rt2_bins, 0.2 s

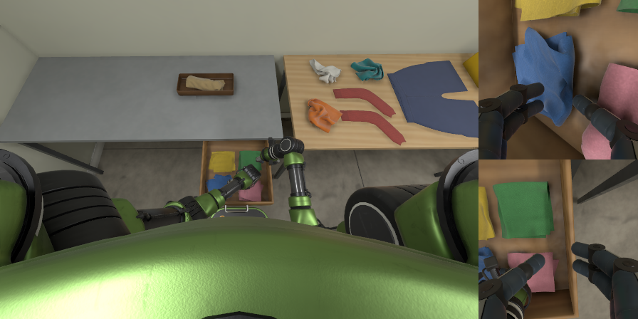R 406 -145 862, 11 -4 -99, 2 -100 4, 31, tips 0 -25 146, 12 24 147, -12 24 146. L 312 34 714, -3 65 -76, 2 -76 -65, 34, tips 0 26 146, 12 -25 146, -12 -25 147. Base. Head 0 69. Camera 88 -1 1712, 36 0 -93, 0 -100 0

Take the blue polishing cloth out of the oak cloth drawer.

0 128 128 128 128 128 128 191 128 128 128 128 128 128 128 128 128 129 125 132 128 128 128 185 128 128 128 128 128 128 128 128 128 128 128 128 128 128
